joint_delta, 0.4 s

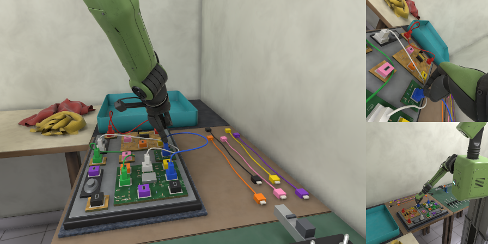R joints -48 65 84 4 42, 261 -535 85, 10 -25 -96, 96 29 2, 0, tips 14 45 122, 18 55 124, 6 44 65, -10 42 57. Torso joints 853. Base. Camera -386 -673 359, 94 12 -32, 12 -99 -1

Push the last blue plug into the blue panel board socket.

R495504501500506500t502489502i498506500m500500504r500500505 B500500500
